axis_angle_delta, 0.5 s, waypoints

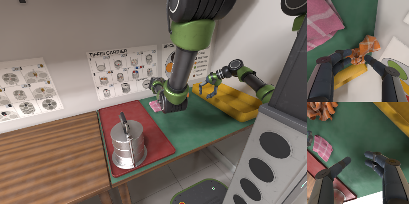R 409 -161 133, 27 22 -94, -65 -67 -34, 32, tips 0 -25 145, 12 24 147, -12 24 147. L 669 -31 78, 25 -63 -73, 83 -25 49, 30, tips 0 24 146, 12 -23 146, -12 -23 147. Base. Camera -228 466 570, 80 -33 -50, -40 -92 -4

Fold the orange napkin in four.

right position: 0.0 0.1 -0.1; thumb: 0.0 -0.1 0.0; index: 0.0 0.0 0.0; middle: 0.0 0.0 0.0
left position: 2.6 -2.8 -3.1; rotation: 0.92 0.36 -0.13 0.1; gripper: 3.0; thumb: 0.0 0.0 0.0; index: 0.0 0.0 0.0; middle: 0.0 0.0 0.0
